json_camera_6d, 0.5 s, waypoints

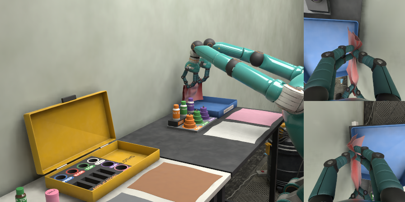R 301 -128 2286, -19 91 37, 81 36 -46, 0, tips 0 -7 146, 12 6 147, -12 5 147. L 211 -92 2145, -19 91 38, -81 -36 46, 0, tips 0 5 142, 12 -9 145, -12 -9 145. Base. Camera 597, -3 -97 -24
{"right": {"position": [0.301, -0.128, 2.286], "rotation": [0.549, -0.218, 0.807, 0.814, 0.359, -0.457], "gripper": 0.000, "thumb": [0.000, -0.007, 0.146], "index": [0.012, 0.006, 0.147], "middle": [-0.012, 0.005, 0.147]}, "left": {"position": [0.211, -0.092, 2.145], "rotation": [-0.552, 0.219, -0.805, -0.812, -0.361, 0.458], "gripper": 0.000, "thumb": [0.000, 0.005, 0.142], "index": [0.012, -0.009, 0.145], "middle": [-0.012, -0.009, 0.145]}, "base": [0.000, 0.000, 0.000]}

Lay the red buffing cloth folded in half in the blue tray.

{"right": {"position": [0.299, -0.115, 2.291], "rotation": [0.549, -0.220, 0.806, 0.810, 0.376, -0.450], "gripper": 0.000, "thumb": [0.000, 0.005, 0.140], "index": [0.012, -0.005, 0.142], "middle": [-0.012, -0.007, 0.142]}, "left": {"position": [0.208, -0.080, 2.149], "rotation": [-0.548, 0.216, -0.808, -0.810, -0.376, 0.450], "gripper": 0.000, "thumb": [0.000, 0.001, 0.140], "index": [0.012, -0.004, 0.143], "middle": [-0.012, -0.006, 0.143]}, "base": [0.000, 0.000, 0.000]}
